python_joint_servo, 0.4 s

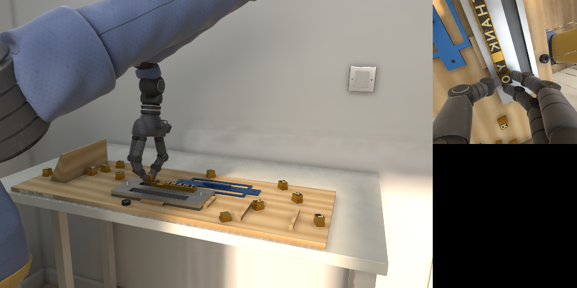R joints 117 21 -122 110 -65 27 12, 655 -58 66, -19 -3 -98, -94 29 17, 9, tips 0 -19 176, 15 19 178, -15 7 177. Torso joints 626. Base. Camera -233 -723 447, 87 42 -26, 44 -90 1
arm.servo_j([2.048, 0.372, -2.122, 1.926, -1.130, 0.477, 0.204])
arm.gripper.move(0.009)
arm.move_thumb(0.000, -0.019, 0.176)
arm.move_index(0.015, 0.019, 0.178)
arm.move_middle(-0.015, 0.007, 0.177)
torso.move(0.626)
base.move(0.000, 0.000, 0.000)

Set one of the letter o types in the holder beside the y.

arm.servo_j([2.039, 0.368, -2.126, 1.921, -1.129, 0.469, 0.202])
arm.gripper.move(0.000)
arm.move_thumb(0.000, -0.016, 0.175)
arm.move_index(0.015, 0.016, 0.177)
base.move(0.000, 0.000, -0.001)
